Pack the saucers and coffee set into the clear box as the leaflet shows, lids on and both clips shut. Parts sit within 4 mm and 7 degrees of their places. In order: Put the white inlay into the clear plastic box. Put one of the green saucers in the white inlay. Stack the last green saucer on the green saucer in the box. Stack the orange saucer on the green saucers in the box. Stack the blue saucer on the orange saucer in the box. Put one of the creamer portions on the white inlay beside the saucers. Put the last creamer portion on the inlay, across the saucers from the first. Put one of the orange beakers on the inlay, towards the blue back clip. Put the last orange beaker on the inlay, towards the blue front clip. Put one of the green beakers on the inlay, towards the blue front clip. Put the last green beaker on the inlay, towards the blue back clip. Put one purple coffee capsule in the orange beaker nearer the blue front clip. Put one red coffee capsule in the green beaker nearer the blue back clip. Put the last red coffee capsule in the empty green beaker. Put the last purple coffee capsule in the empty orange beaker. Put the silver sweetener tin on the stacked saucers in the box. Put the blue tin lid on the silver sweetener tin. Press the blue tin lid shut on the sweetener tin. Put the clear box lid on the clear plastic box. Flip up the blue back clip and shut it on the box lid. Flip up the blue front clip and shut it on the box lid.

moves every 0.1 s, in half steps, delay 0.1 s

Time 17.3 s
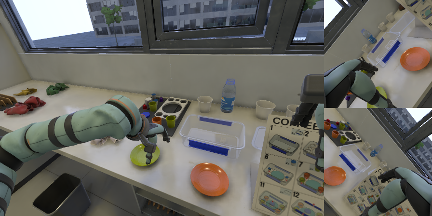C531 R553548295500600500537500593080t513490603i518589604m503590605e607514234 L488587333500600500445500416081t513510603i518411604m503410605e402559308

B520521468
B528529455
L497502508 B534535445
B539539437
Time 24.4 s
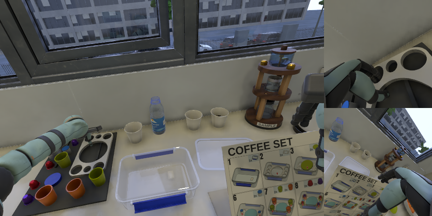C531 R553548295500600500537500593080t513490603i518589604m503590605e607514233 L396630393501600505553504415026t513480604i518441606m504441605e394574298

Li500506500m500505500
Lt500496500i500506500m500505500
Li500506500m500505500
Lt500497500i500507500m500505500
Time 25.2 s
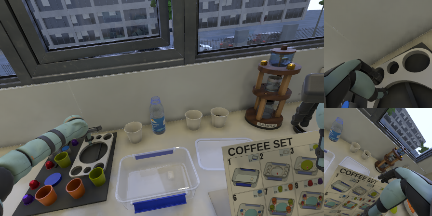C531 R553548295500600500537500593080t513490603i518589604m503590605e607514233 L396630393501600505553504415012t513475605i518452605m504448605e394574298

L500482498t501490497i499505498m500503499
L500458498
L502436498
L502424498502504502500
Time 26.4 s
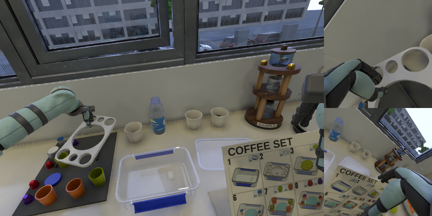C531 R553548295500600500537500593080t513490603i518589604m503590605e607514233 L415596385499600502513502401011t513474604i518452605m504449605e386557293

L598496448494534500500
L600498448496534500500
L600496448496534500500
L600498448494534500500
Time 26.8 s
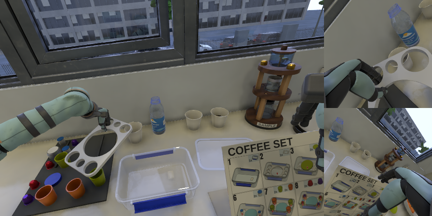C531 R553548295500600500537500593080t513490603i518589604m503590605e607514233 L437596375498600499487499401011t513474604i518452605m504449605e387558295

L600498450494532500500
L602496450496532500500
L602498448496534500500
L600498448496534500500
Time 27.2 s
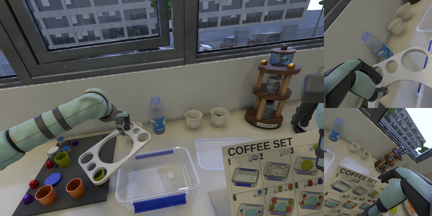C531 R553548295500600500537500593080t513490603i518589604m503590605e607514233 L459597365496600497463496407011t513474604i518452605m504449605e393562300

L598496450496534502500
L598496450496532502500
L596500450494534500500
L592504453494536500500
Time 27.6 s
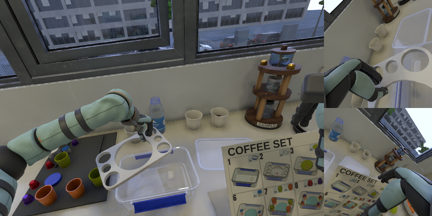C531 R553548295500600500537500593080t513490603i518589604m503590605e607514233 L481597355494600495440492420011t513474604i518452605m504449605e404566307

L584514457496536500500
L575528461496536502500
L555542470496530502500
L531548481498524500500
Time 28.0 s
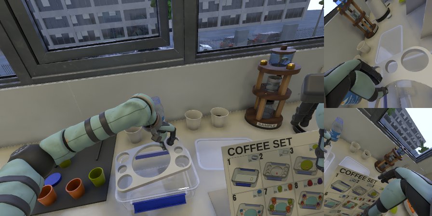C531 R553548295500600500537500593080t513490603i518589604m503590605e607514233 L497604348491599494422489438011t513474604i518452605m504449605e415572312

L512538492498516498500
L502516496
hold
hold
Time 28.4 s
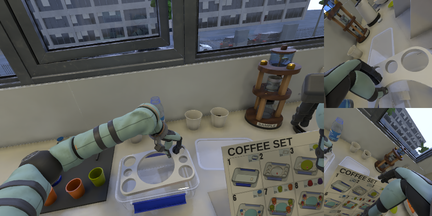C531 R553548295500600500537500593080t513490603i518589604m503590605e607514233 L499609347491599494418489444011t513474604i518452605m504449605e416576311

hold
R500498498 L500496498500500502500t500487496i500507498
L500498498
L500508500498502510500
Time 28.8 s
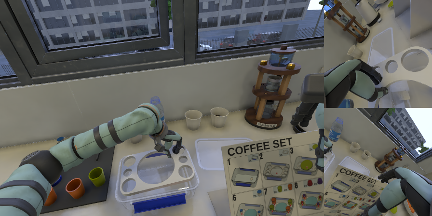C531 R553548295500600500537500593080t513490603i518589604m503590605e607514233 L499609347491599494418489444012t513474604i518452605m504449605e416576311

L500526500499506516500
L500558500498504512500
L500582500
L500574496
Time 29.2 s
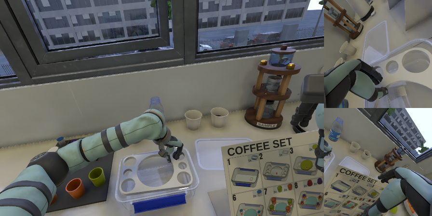C531 R553548295500600500537500593080t513490603i518589604m503590605e607514233 L499622348483598493418481447012t513475604i518452605m504449605e419581311

L498554496
L498540496
L498530498
L500516498
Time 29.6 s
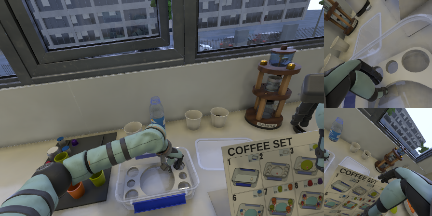C531 R553548295500600500537500593080t513490603i518589604m503590605e607514233 L498632348483598493418482446012t513475604i518452605m504449605e419587309

hold
hold
Lt500489497i499504499
Lt500496499i500502499m500501499
Lt500501500i500499500m500499500
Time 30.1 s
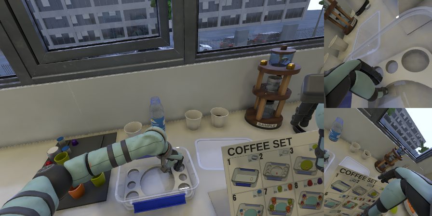C531 R553548295500600500537500593080t513490603i518589604m503590605e607514233 L499633348483598493418482446012t513475604i518452605m504449605e419587309

Lt500501500m500498500
Lt500501499i500498500m500497500
Lt500502500i500497500m500497500
Lt500505500i500492500m500495500
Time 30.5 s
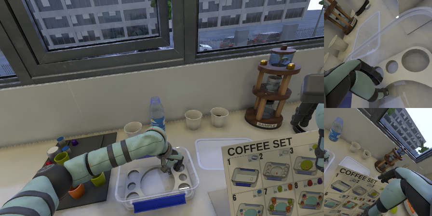C531 R553548295500600500537500593080t513490603i518589604m503590605e607514233 L498633348483598493418482446016t513477604i518451605m504447604e419587309

Li500489500
Lt500501500i500489500
Li500490501m500498501
L500494498t500499500
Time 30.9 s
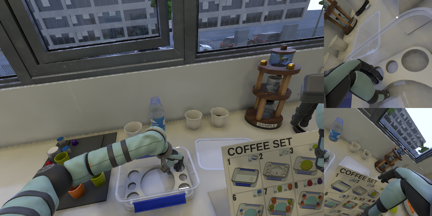C531 R553548295500600500537500593080t513490603i518589604m503590605e607514233 L498633348483598493418482447026t513481604i518442604m503442605e419587309

L500474498i500494501
L500450498
L500422498i500503500
L498404500i500505500
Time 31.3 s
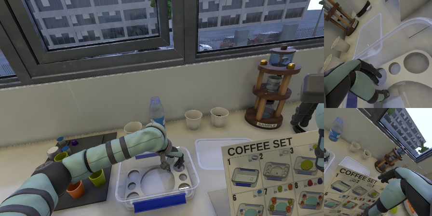C531 R553548295500600500537500593080t513490603i518589604m503590605e607514233 L498626347483598493418482446029t513480604i518436605m503441605e419581310

L496402504504494498500
L496406510506488496500
L493412520508480494500i500501500
L489420526510472492500
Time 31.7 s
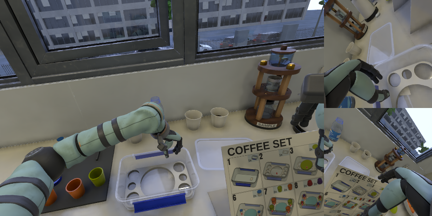C531 R553548295500600500537500593080t513490603i518589604m503590605e607514233 L498605350485599495421485441026t513480604i518441605m503441605e417571313

L487422528512470490500
L487422528514470491500
L489422528512470492500
L491426528512470492500
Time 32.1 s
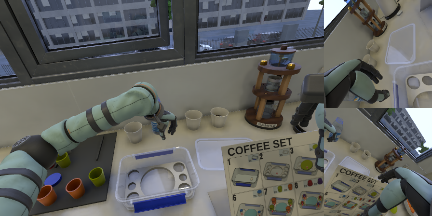C531 R553548295500600500537500593080t513490603i518589604m503590605e607514233 L495588357492600502436496423026t513480604i518441605m503441605e416562314

L493440522510476492500
L493456516508484494500
L496476506504492498500
hold
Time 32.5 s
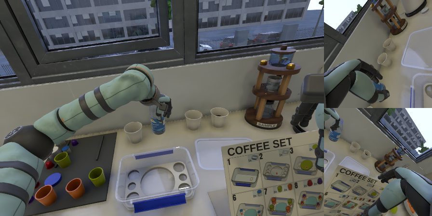C531 R553548295500600500537500593080t513490603i518589604m503590605e607514233 L493577362497600507449505414026t513480604i518441605m503441605e416557314

L500496498
hold
R500496496 L500494496
R500484494e496482492 L500484496502500500500e504490498
R498466494502500500500e489456482 L498464494e502468492
